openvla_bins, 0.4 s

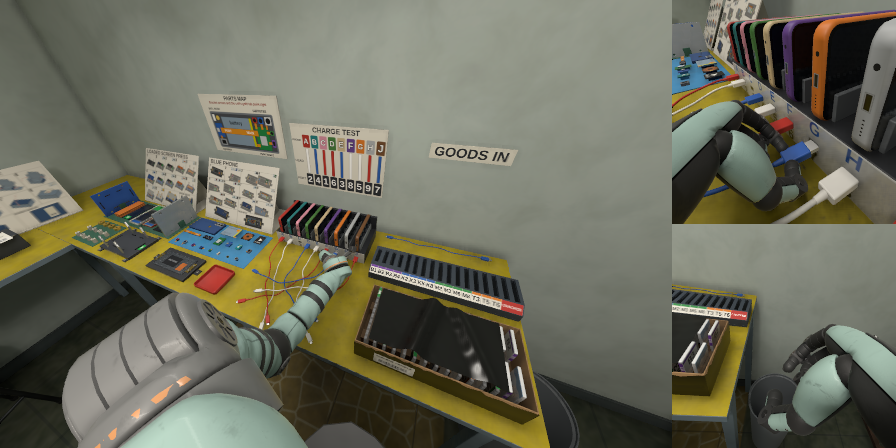R 471 353 246, -37 41 83, 71 -45 54, 14, tips 14 21 91, 14 58 92, 6 37 62. L -11 133 884, 35 22 91, 84 37 -41, 5, tips 16 -26 91, 15 -50 92, 6 -38 52. Base. Head 43 35. Camera 1462, -4 -79 -61

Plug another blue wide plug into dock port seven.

128 128 128 128 128 128 43 128 128 128 128 128 128 128 128 128 126 128 130 126 126 127 0 129 127 127 128 129 127 128 128 129 128 128 128 128 128
